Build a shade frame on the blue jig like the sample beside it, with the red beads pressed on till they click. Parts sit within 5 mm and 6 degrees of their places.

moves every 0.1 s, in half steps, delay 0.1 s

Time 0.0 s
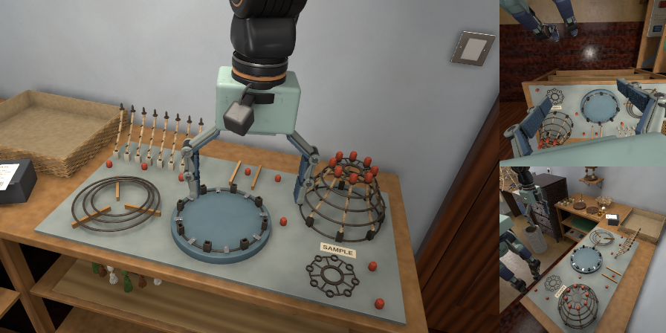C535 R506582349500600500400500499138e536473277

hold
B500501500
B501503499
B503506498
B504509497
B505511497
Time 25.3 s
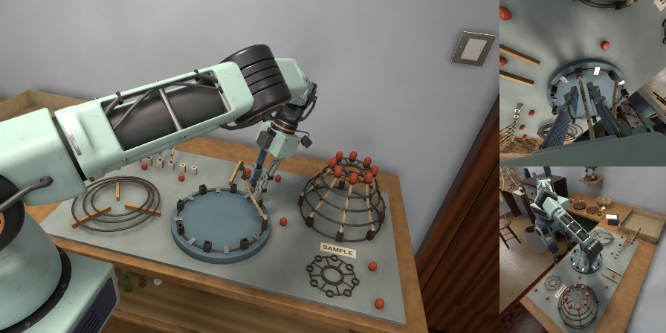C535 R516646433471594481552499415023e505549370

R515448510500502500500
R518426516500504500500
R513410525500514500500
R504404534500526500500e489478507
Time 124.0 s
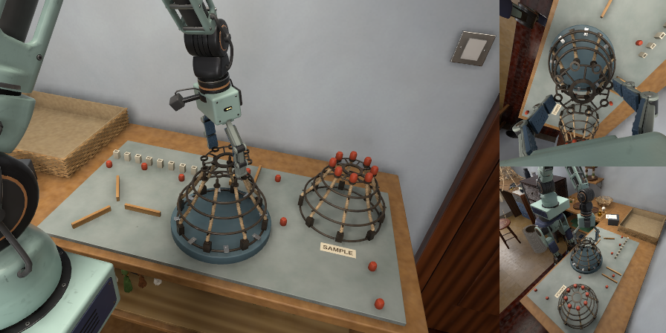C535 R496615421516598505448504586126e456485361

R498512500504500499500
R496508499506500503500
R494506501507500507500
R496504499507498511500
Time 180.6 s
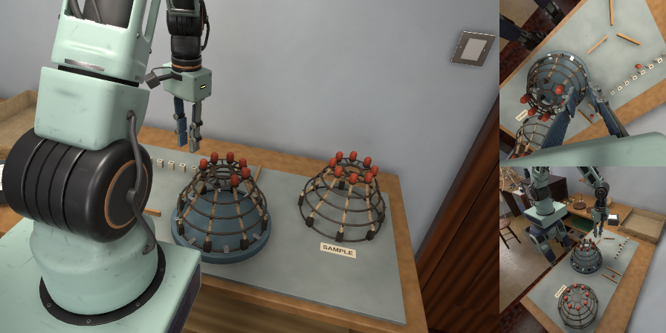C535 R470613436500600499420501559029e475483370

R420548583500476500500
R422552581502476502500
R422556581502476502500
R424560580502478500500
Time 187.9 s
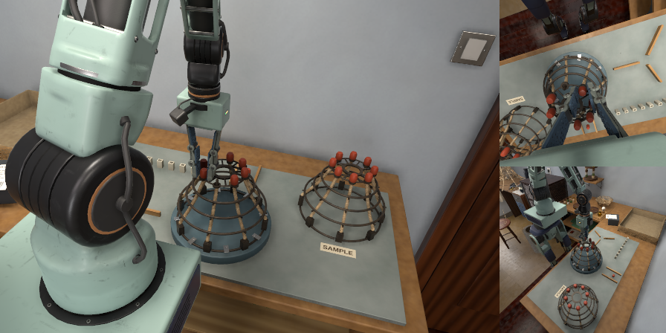C535 R484618414500600499403500525028e481479360

R500498500
R500486500
R500472502
R503460506500502500500
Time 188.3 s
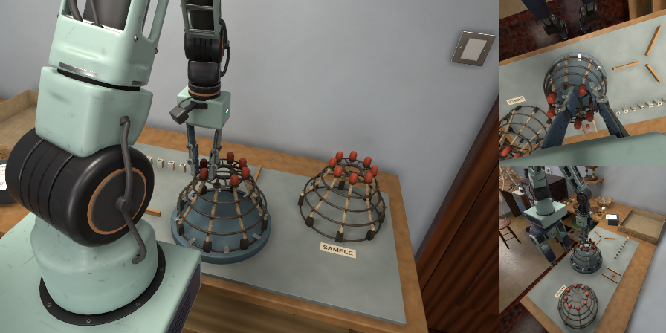C535 R484616414500600499403500524029e480478358

R506454513500508500500
R517456538500520500500
R526466565500534500500
R535486582498542500500
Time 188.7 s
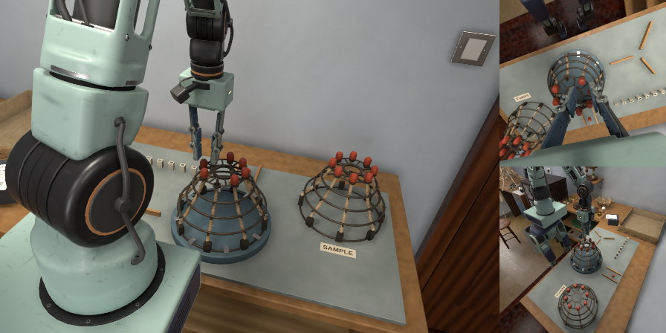C535 R486606420500600500406500535029e479477357

R540504592498546500500
R540520594500548500500
R540532592502548500500e527552573
R539542588502546498500e525560573
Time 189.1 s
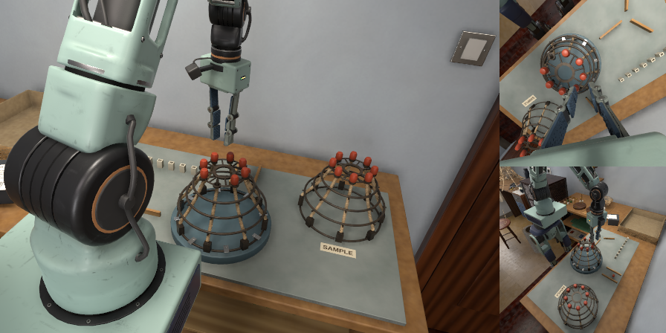C535 R495608439499600498424501565029e485487373

R539552588502544498500
R535562586502544500500
R532568581502542500500
R534576576502540498500
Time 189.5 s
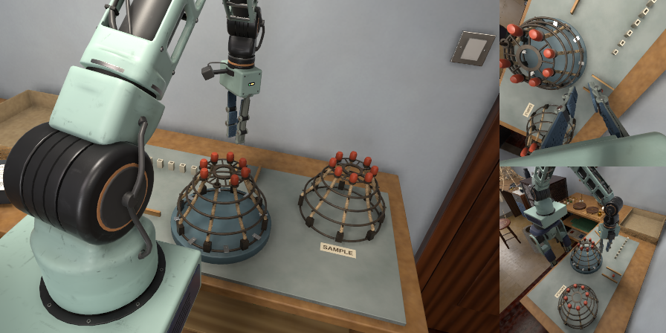C535 R503619458499600498450501587029e488504390

R533580572504536498500
R529590569504534499500
R526594563504532499500
R520590548502524498500
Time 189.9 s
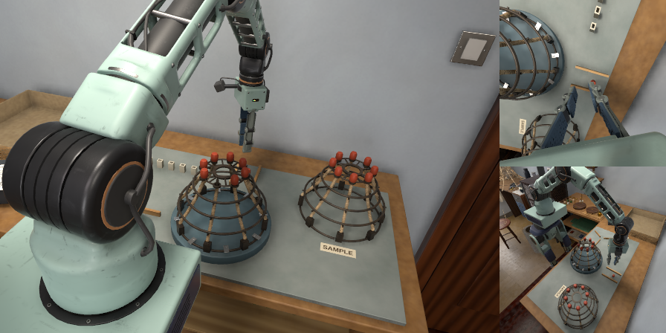C535 R509638474499600498475502597029e490527403

R514580530502516498500
R508558515504508499500
R503540506
R500524502
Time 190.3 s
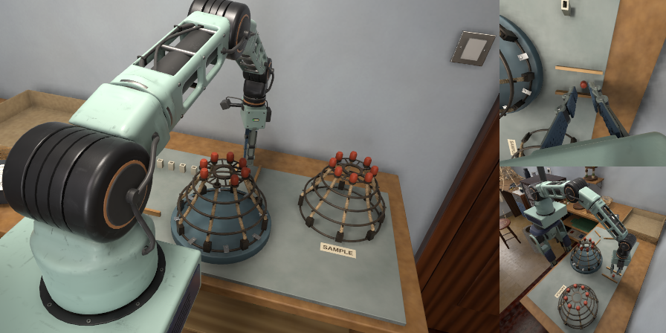C535 R512652479499600498485502599029e490540407

R500514500
R500506500
hold
hold
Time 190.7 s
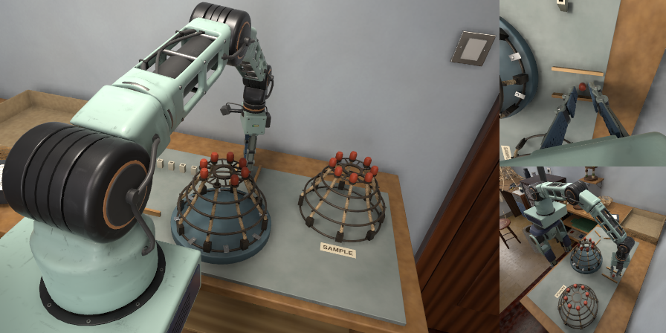C535 R512655480500600499485501599029e491542407

hold
R502506500
R504514498
R504524498
R502528500
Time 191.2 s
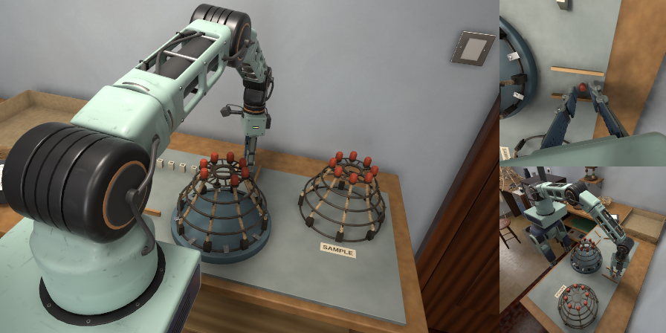C535 R512657479500600499485500599029e491543407

R500524500
R500514500500502498471
R500506500
R498502500500500500500
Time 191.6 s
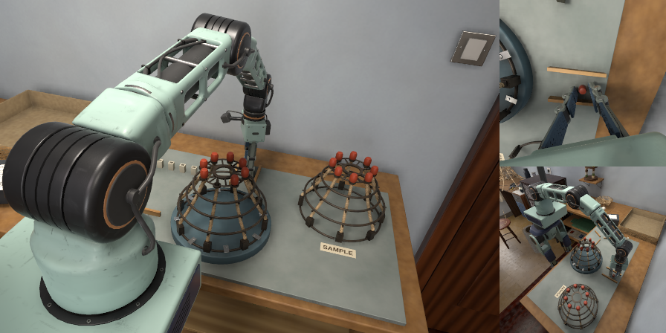C535 R512662479500600499486501599021e490547408

hold
hold
hold
R500498500
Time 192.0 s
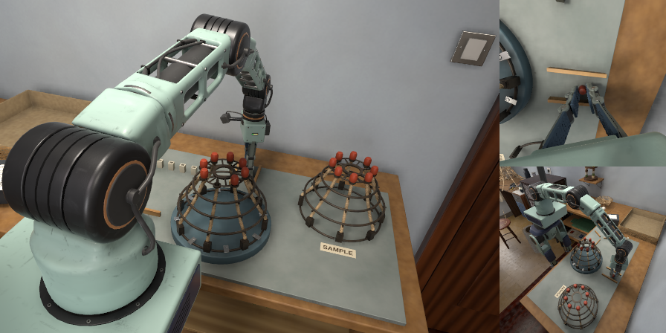C535 R512662479500600499486501599017e491547408

R500488500
R500476500
R499458494
R498442486
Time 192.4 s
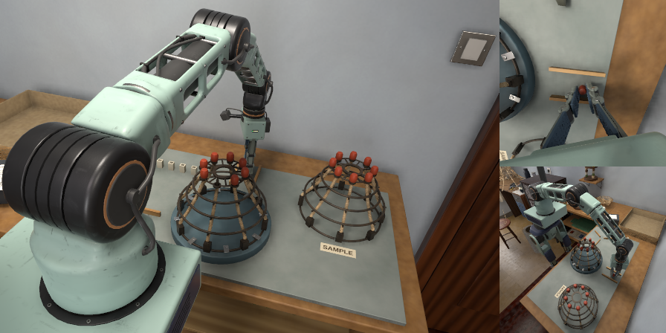C535 R512658479500600499486501599017e490544408

R494422469
R490408451
R486402437e498386450
R485404427
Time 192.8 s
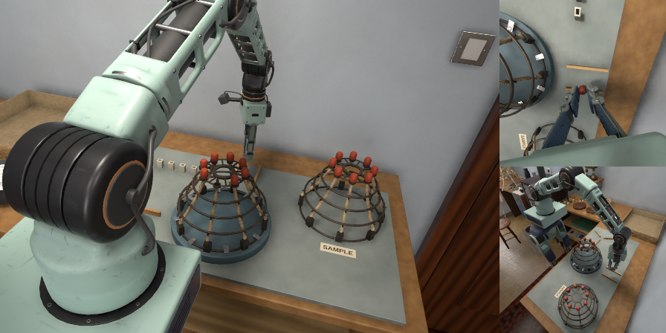C535 R510638469500600501486499599017e489519399

R482410422
R480414420
R477418414
R476424408
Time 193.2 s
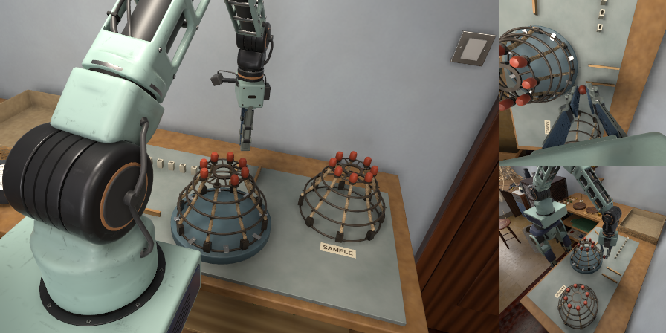C535 R506619451500600501486499599017e485496383

R474432405
R469440401
R467450395
R466464391
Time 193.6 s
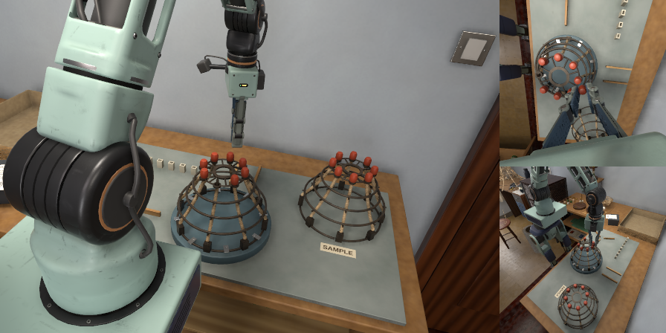C535 R500607433500600501486499599017e480484369

R466482393
R468502403
R477520432
R488530465498498500500
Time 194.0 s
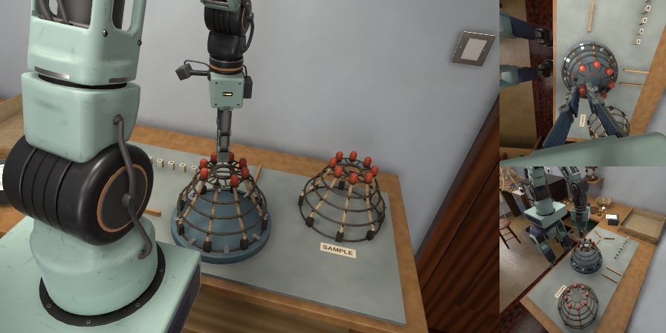C535 R493605410500600500486500599017e473474350

R494534487
R498530496
R500520500
R500510500
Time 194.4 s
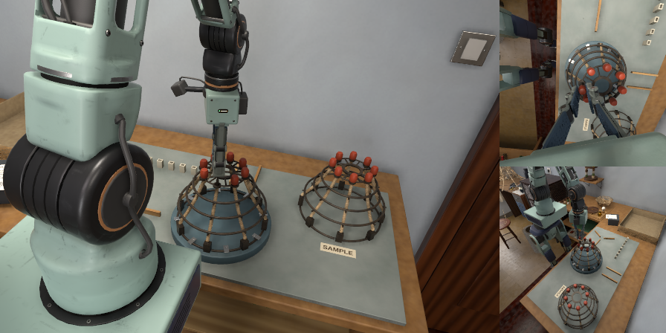C535 R492611408500600500485500599017e474475353

R500504500
hold
hold
R500506502
R500510502
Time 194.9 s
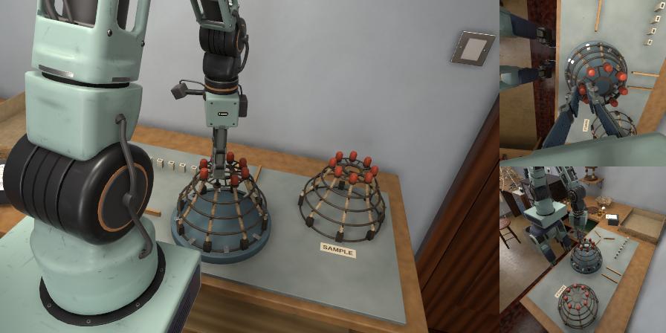C535 R492612408500600500485500599017e474476354

R500514502
R500514500
R498516498
R498518498
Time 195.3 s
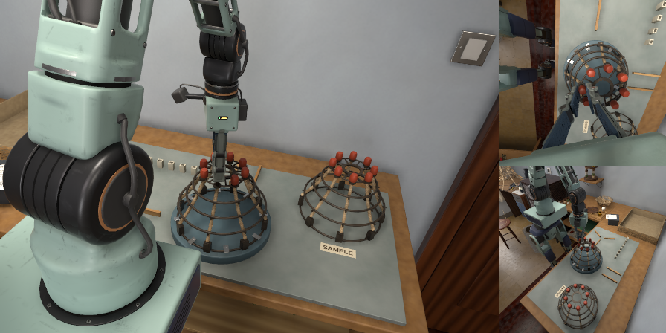C535 R492615408500600500485500599017e475477357

R498520500
R498520500
R500520498
R499522496
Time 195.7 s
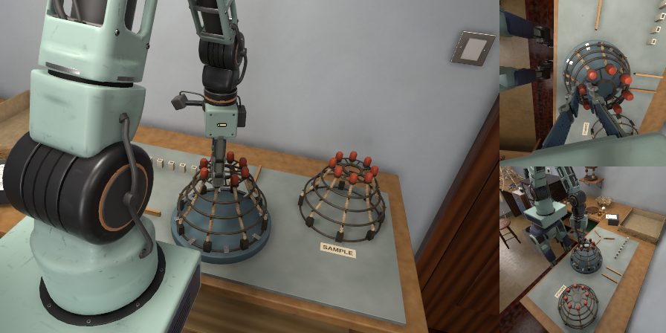C535 R492618409500600500485500599017e476478359

R498522496
hold
R498516496
hold
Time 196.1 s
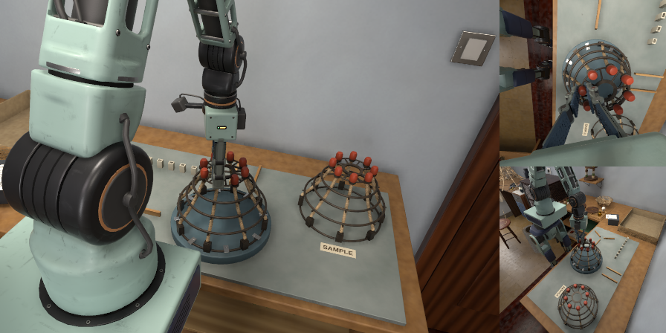C535 R492619408500600500486500599017e476478360

R498514496
R498504496498500502500
R498494496498500502511
R500492498
R500494500
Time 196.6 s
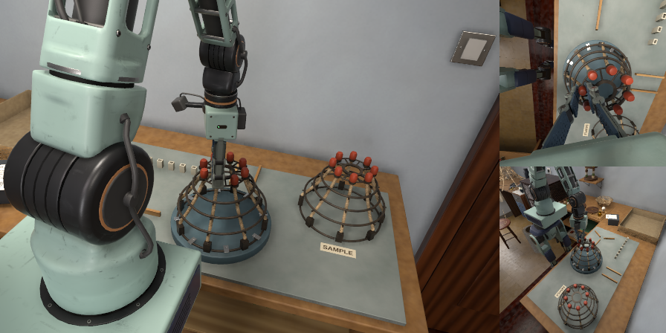C535 R492618408499600500486500599022e476478359

hold
R500498500
R500488500
R500478500
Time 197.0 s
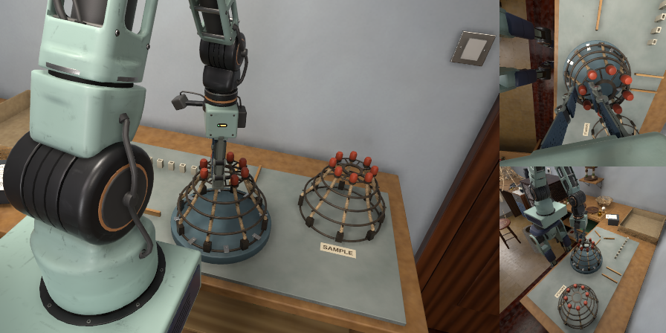C535 R492617408499600500486500599029e476477358

R500484500
Re488498502
Re481500508
Re479500509
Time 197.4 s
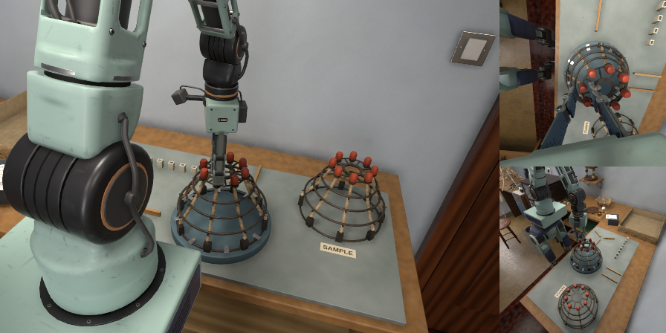C535 R492615408499600500486500599029e474476356

R500494498500500498540
R499468496500500498540
R498442488500500500540
R494424467500500500539
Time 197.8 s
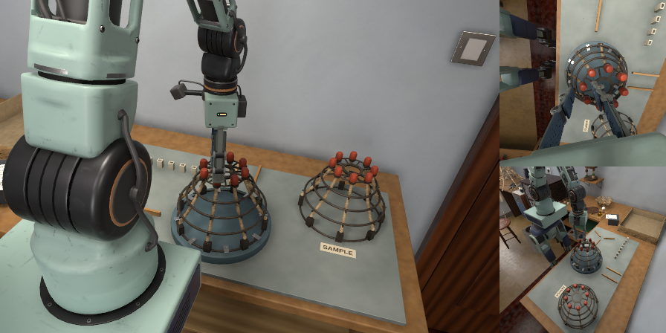C535 R492608407500600500486500599054e470474351

R487422449
R485440447
R490462455
R494480467
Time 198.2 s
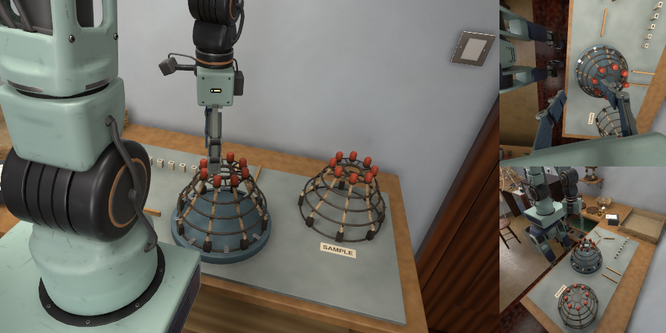C535 R489596397500600501486499599080e466470336

R493488475
R496494484
R497496490
R499498496
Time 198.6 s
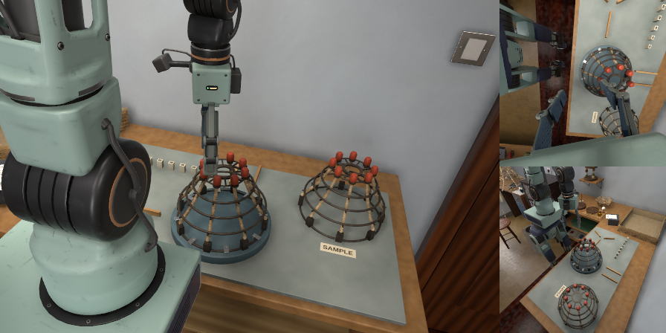C535 R488593393500600500486500599080e464469328

hold
hold
hold
hold
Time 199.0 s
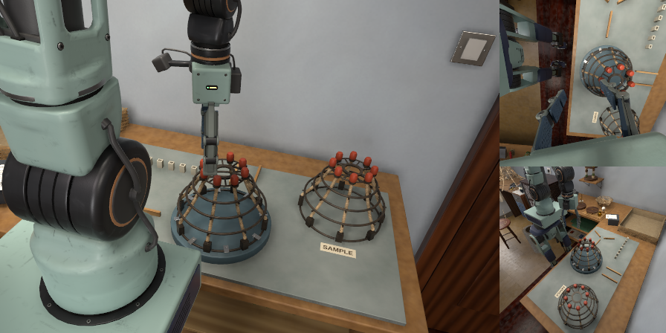C535 R488593392500600500486500599080e464469328

hold
hold
hold
hold
